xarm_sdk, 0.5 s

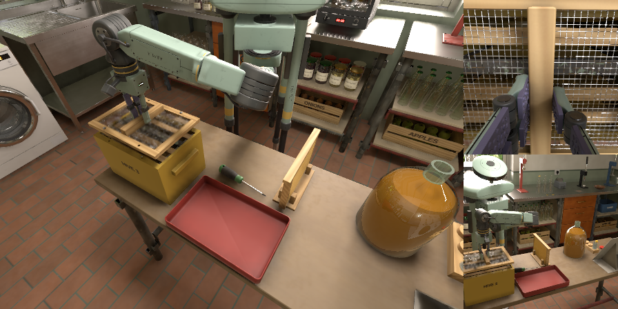R 502 -359 250, 0 0 -100, 42 91 0, 21. Base. Camera 1078 -5 686, -70 -9 -71, -12 99 -1
arm.set_servo_cartesian([501.9, -359.3, 249.7, 179.9, -0.3, 155.1])
arm.set_gripper_position(151)
base.move(0.0, 0.0, 0.0)

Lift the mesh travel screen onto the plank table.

arm.set_servo_cartesian([412.1, -332.8, 250.6, 179.9, -0.2, 155.1])
arm.set_gripper_position(82)
base.move(-0.1, 0.1, 0.0)
